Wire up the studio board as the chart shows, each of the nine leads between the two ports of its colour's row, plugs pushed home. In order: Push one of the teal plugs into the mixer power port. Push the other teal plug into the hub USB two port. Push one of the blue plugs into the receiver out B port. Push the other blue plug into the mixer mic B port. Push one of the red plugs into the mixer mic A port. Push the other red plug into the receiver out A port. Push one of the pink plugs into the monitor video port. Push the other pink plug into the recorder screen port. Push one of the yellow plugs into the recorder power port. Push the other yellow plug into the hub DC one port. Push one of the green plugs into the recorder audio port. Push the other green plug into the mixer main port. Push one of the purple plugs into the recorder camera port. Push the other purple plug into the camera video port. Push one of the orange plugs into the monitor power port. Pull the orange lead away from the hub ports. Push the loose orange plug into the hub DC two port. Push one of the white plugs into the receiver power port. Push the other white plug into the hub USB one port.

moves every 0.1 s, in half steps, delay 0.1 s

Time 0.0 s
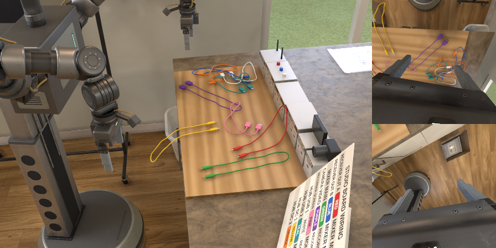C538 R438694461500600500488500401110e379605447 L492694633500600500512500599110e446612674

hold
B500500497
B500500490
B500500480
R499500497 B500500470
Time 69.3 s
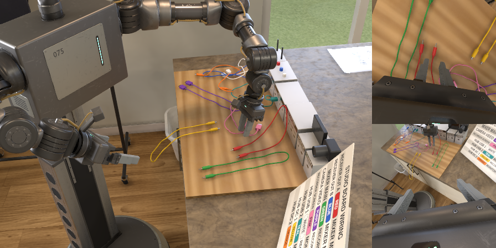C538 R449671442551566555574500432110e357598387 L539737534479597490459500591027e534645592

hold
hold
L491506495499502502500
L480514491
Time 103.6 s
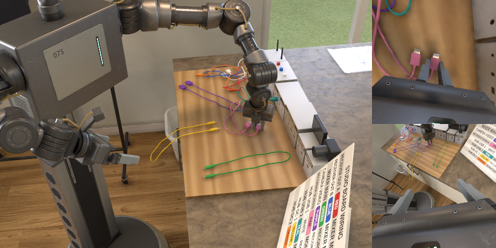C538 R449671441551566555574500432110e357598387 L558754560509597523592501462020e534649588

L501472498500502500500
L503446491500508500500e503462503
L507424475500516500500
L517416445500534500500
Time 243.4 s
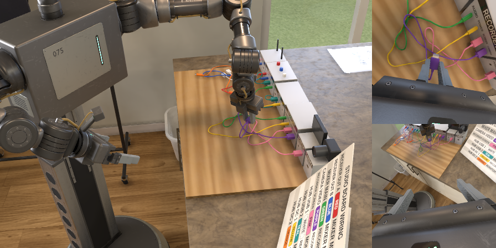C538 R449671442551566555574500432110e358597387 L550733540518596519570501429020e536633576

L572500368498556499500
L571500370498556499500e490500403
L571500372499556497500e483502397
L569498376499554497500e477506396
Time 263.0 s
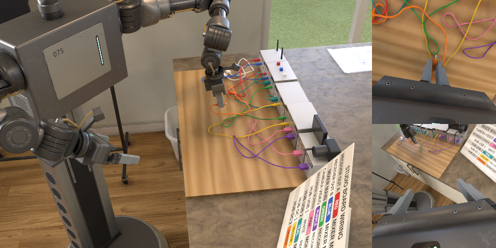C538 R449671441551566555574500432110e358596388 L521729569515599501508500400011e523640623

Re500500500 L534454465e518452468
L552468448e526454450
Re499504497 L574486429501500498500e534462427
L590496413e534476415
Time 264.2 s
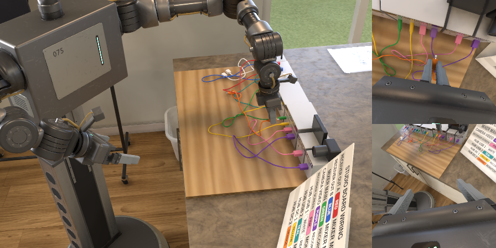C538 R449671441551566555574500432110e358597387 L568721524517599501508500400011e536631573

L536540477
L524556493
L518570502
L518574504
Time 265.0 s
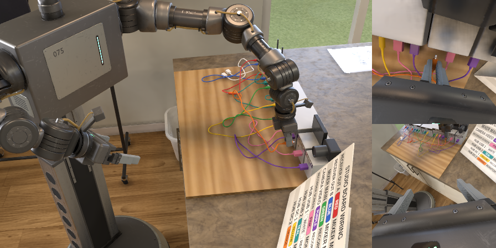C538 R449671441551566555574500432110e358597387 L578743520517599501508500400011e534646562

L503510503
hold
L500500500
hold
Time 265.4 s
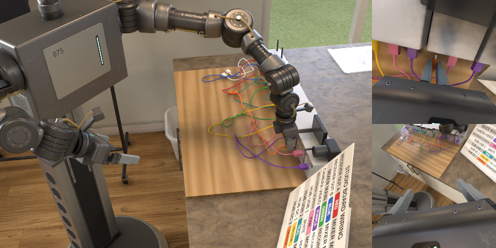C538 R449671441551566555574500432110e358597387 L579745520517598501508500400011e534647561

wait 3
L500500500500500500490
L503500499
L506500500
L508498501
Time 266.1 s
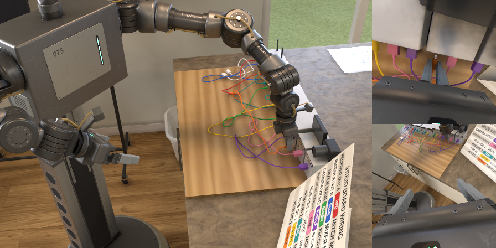C538 R449671441551566555574500432110e358597387 L580745520517598501508500400011e534647561

L510498501
L511500500
L511500500
L512500502
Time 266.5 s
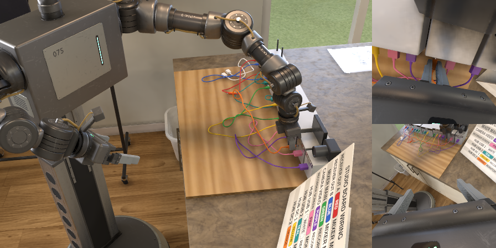C538 R449671441551566555574500432110e358597387 L582745520517598501508500400011e534648559

L513498500
L515498501
L519498500
L521500501
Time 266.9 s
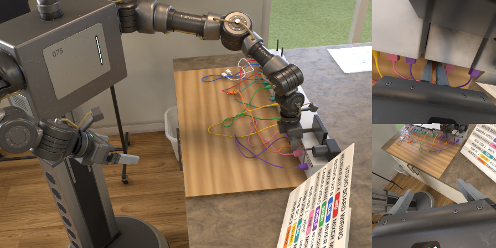C538 R449670441551566555574500432110e358597387 L583745520516599502508500400011e533648557

L523500502
L527500501
L525500502
L504502501500500500500
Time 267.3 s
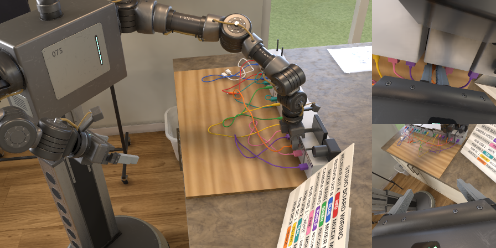C538 R448670441551566555574500432110e358597387 L584745520515599502508500400011e533649555

L504502499499500496500
hold
hold
L504500499500500500500
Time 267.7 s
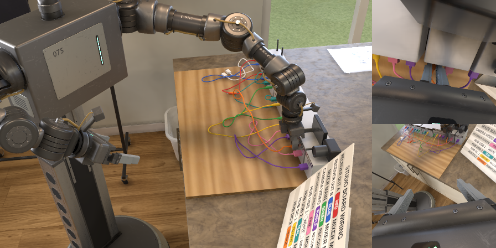C538 R449670442551566555574500432110e358597387 L584745520516599501507500400011e533648557

hold
hold
L501500498499500496500
L496500499
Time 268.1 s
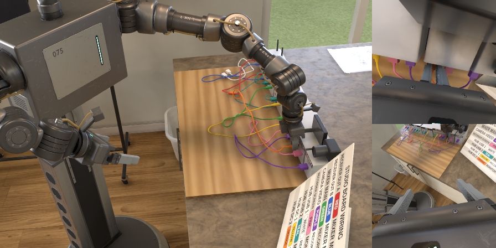C538 R449671441551566555574500432110e358597387 L584745520517599502508501400011e533648557

L494498498
hold
L494498498
hold
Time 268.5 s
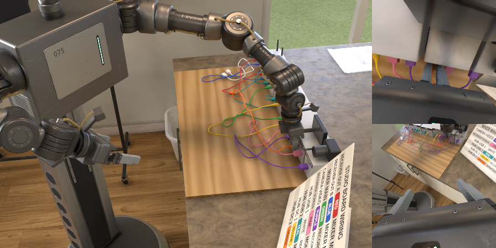C538 R450671441551566555574500432110e358597387 L584745520518598502508500400011e533648558

hold
L498498499500500500500
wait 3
L500500500
hold
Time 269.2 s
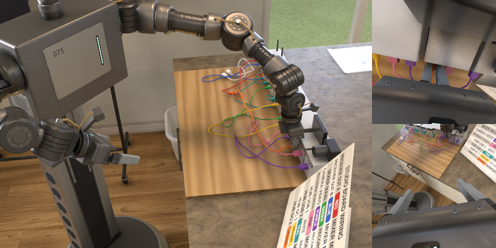C538 R449671441551566555574500432110e358597387 L584745520518598502508500400011e533648558

hold
hold
L500500500500500500510
L500500500500500500509
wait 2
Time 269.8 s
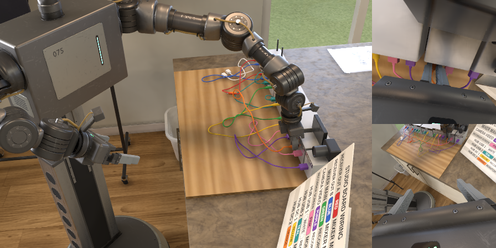C538 R449671441551566555574500432110e358597387 L584745520518598502508500400020e533648558

L498498499
L496488501
L492476499499500502500
L485456501
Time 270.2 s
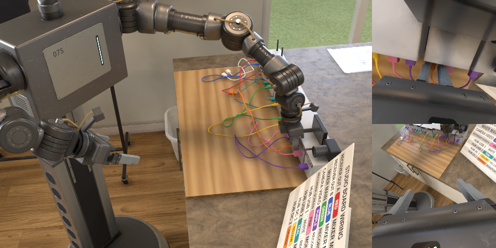C538 R449671441551566555574500432110e358597387 L583743520518598502508500400020e534646559

L476438502500498500503
L466440518500486500500
L459458537500468500500
L456480571499442502500
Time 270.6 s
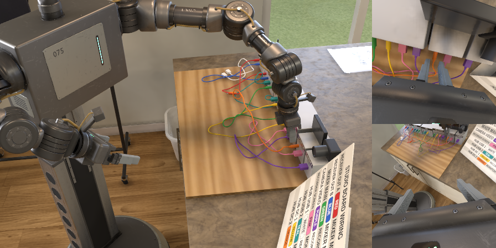C538 R449671441551566555574500432110e358597387 L578732522517598503514500401023e535639568

L456492601499420502500
L453500628499402502500e498494595
L451502638499392502500e495476594
Re500500500 L447500643499386502500e486478599
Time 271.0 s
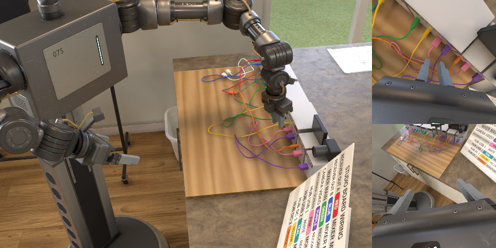C538 R449671441551566555574500432110e358597387 L569731543513599511567499425023e535637587

L446500642499386502500e480480605
Re500500500 L446502642499388502500e470492608
L447502643501386503500e464502614
L447502645501386503500e452512619
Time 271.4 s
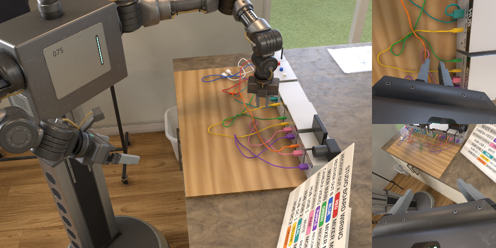C538 R449671441551566555574500432110e358597387 L558731572501599516600499497023e529635610

L451500640500388500500e444508618
L448500641500388500500
L449500637500388500500
L451500627500396500500
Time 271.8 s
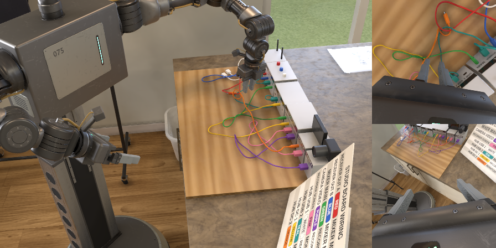C538 R449671442551566555574500432110e358597387 L547731601489599511571499570023e515637635

L458500612500410500500
L470500585500432500500
L481500553500456500500
L491498525500478500500
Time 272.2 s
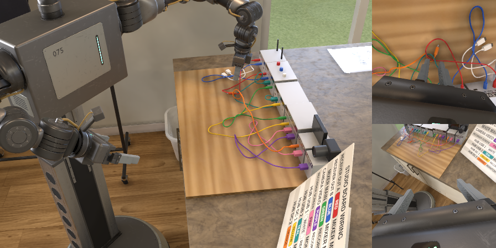C538 R449670442551566555574500432110e358597387 L540731622485599503521500598023e502638648

L497500508500492500500
L500500500
hold
hold
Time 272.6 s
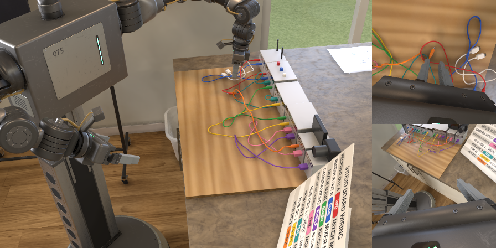C538 R449671441551566555574500432110e358597387 L539731624485599502514500599023e501638648

L500498500500500500494
L501496498500502500500
L500494494500506500500
L502494488500514500500
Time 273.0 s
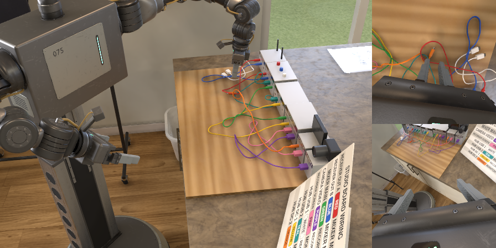C538 R449671442551566555574500432110e358597387 L539730624485599502515500599017e501638648

L505496474501532498500
L506498458499550496500
L509500439498570495500
L511500427497584497500
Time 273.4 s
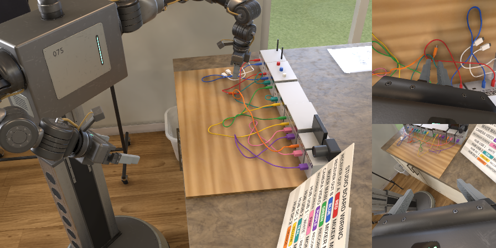C538 R449671442551566555574500432110e358597387 L540730618488599506541500591017e505638645

L512500430497584497500
L511500440497572497500
L506500458497550497500
L502500475498530499500
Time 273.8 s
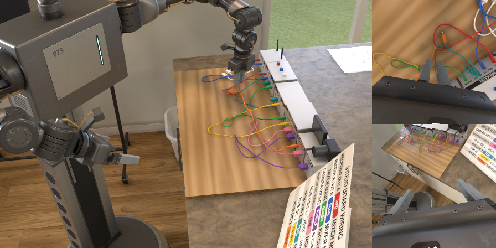C538 R449671441551566555574500432110e358597387 L542730604494599509583500556017e511638639

L501500490498516499500
hold
L500500500500500500500
hold
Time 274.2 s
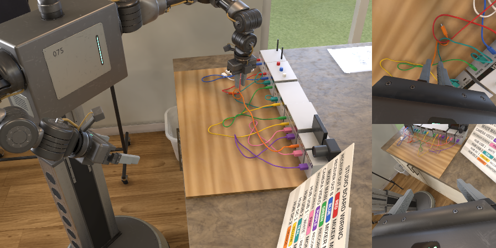C538 R449671442551566555574500432110e358597387 L543730602496600508588500547017e511638639

hold
L495502507
L493508513
L492516516
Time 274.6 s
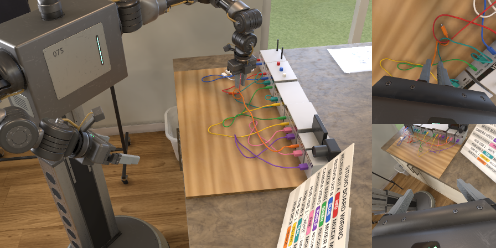C538 R449671441551566555574500432110e358597387 L542730602496600509588500547017e511638640

L493522514
L495528509
L497532503
L497530501
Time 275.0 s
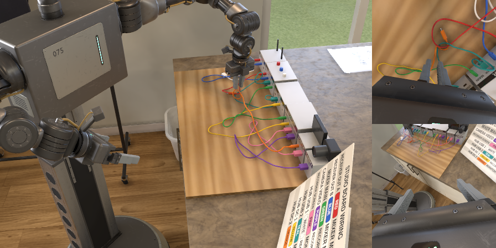C538 R449670442551566555574500432110e358597387 L541735605496600508588500548017e510639640

L499522502
L500514500
L500508500
hold
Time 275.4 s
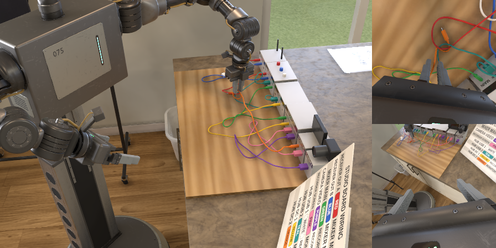C538 R449671441551566555574500432110e358597387 L541740605495600509588500547017e511640639

hold
L500498500500500500494
hold
L500500500500500500496
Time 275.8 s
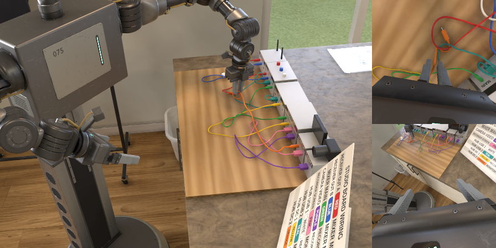C538 R449671441551566555574500432110e358597387 L541740605496600509588500547011e511640639

hold
L500500500500500500497
hold
hold
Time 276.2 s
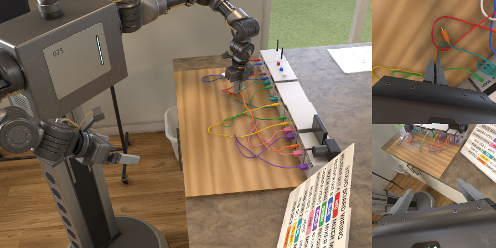C538 R449671441551566555574500432110e358597387 L541740605496600508588500547003e511640639

hold
L496496492
L491490484500500500504
L485482469
L480474455
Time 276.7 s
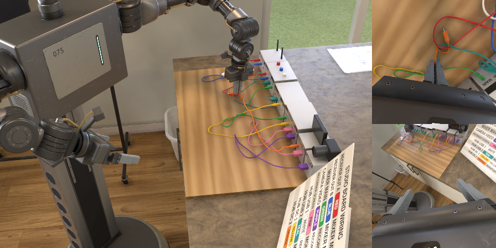C538 R449671442551566555574500432110e358597387 L540738602496600508588500547004e511639638

L474470446
L471472445500502500500e519490481
L465478449500510500500
L458486456500518500500
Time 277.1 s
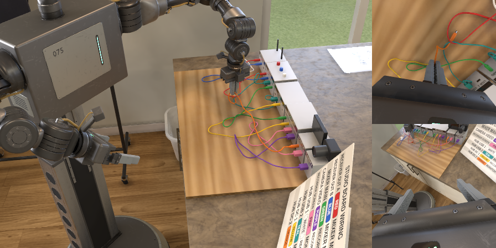C538 R449671441551566555574500432110e358597387 L534732591497600509589499545004e515638635

L446494460499528502500
L437498461499536502500
L437500463500538500500
L438504465500538500500
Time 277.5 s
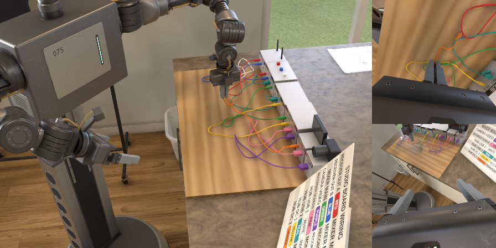C538 R449671442551566555574500432110e358597387 L522732583499600509597499523004e518639631

L446514472499538502500e521502469
L452524481499540502500e519506471
L459534490499540502500
L463542496500538500500
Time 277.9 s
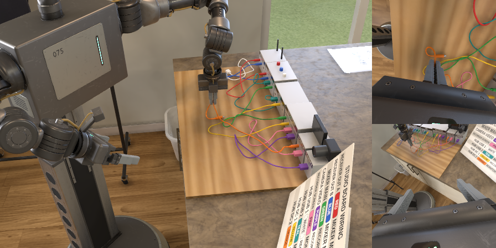C538 R449671441551566555574500432110e358597387 L512736578501600509600500495004e522640625

L475534500500528500500
L484522498500520500500
L492510499
hold
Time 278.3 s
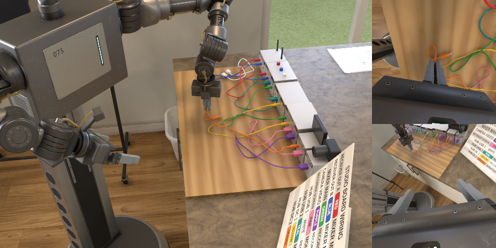C538 R449671441551566555574500432110e358597387 L508742578502600509598500480004e523644622

hold
hold
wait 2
L495504496
L488512492
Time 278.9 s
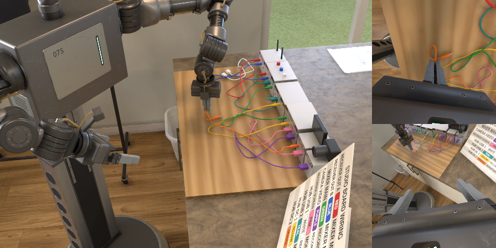C538 R449671441551566555574500432110e358597387 L508742578502600509598500480004e523644622

L477520486
L473526480
L476524483
L485516488500500500513
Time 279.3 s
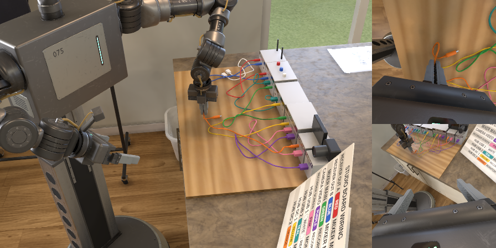C538 R449671441551566555574500432110e358597387 L503746575502600510598500480004e526648615

L491508495
hold
hold
L500498500
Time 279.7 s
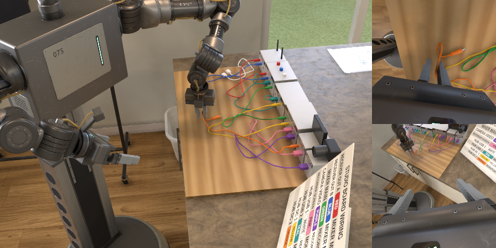C538 R449671441551566555574500432110e358597387 L502748574502600510598500480017e527649614

L500490500
L500480500500500500514
L500462500
L500446500
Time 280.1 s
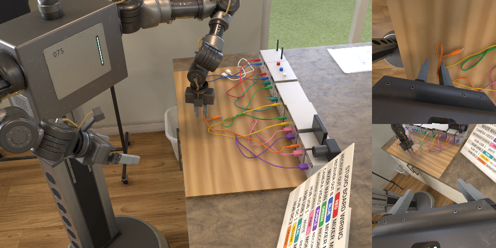C538 R449671441551566555574500432110e358597387 L502745574502600510598500480031e527647615

L500438500
L498440499500502500500e506452502
Re500498500 L494458492499502502500e514430473
L498474495e520408450
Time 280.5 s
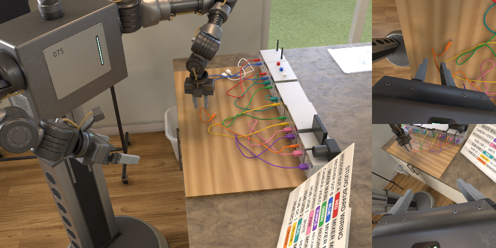C538 R449670442551566555574500432110e358597387 L501733574502600509598500479031e528637614

L505484504502498501500e513420458
L506490506e503450484
Le501484498
hold
